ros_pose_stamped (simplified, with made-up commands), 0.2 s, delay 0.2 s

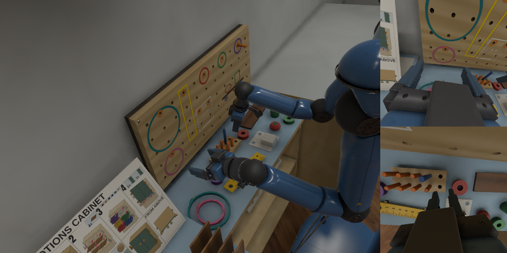R 585 -67 114, 22 0 -98, 25 -97 5, 25. L 507 303 276, 93 -10 -35, -10 -99 0, 94. Base. Camera 37 819 1016, 53 -56 -64, -80 -57 -17
right_pose: {position: {x: 0.5851, y: -0.0666, z: 0.1140}, orientation: {x: 0.985, y: 0.130, z: 0.109, w: 0.013}}
right_gripper: {position: 0.0251}
left_pose: {position: {x: 0.5068, y: 0.3034, z: 0.2760}, orientation: {x: 0.819, y: -0.042, z: 0.571, w: 0.030}}
left_gripper: {position: 0.0940}
base: {forward: 0.0000, left: 0.0000, turn_left: 0.000}

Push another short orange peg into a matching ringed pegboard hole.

right_pose: {position: {x: 0.5893, y: -0.0221, z: 0.1122}, orientation: {x: 1.000, y: 0.007, z: 0.004, w: 0.003}}
left_pose: {position: {x: 0.5069, y: 0.3035, z: 0.2761}, orientation: {x: 0.819, y: -0.043, z: 0.571, w: 0.031}}
